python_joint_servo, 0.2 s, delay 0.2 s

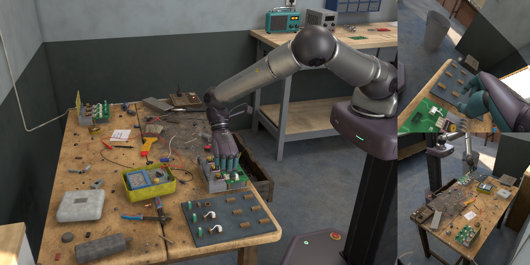R joints -17 65 -48 87 -100 -85 33, 535 -8 95, -1 0 -100, 2 100 0, 11, tips 15 28 125, 15 66 125, 6 43 74, -10 40 66, -21 39 59. Torso joints 692. Base. Camera 860 867 714, -22 -86 -46, -97 25 -1
arm.servo_j([-0.300, 1.135, -0.846, 1.524, -1.747, -1.480, 0.579])
arm.gripper.move(0.011)
arm.move_thumb(0.015, 0.028, 0.125)
arm.move_index(0.015, 0.066, 0.125)
arm.move_middle(0.006, 0.043, 0.074)
arm.move_ring(-0.010, 0.040, 0.066)
arm.move_little(-0.021, 0.039, 0.059)
torso.move(0.692)
base.move(0.000, 0.000, 0.000)

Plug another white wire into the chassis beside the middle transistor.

arm.servo_j([-0.350, 1.227, -0.788, 1.237, -1.701, -1.431, 0.831])
arm.move_thumb(0.015, 0.029, 0.124)
arm.move_index(0.015, 0.065, 0.125)
arm.move_little(-0.021, 0.038, 0.059)
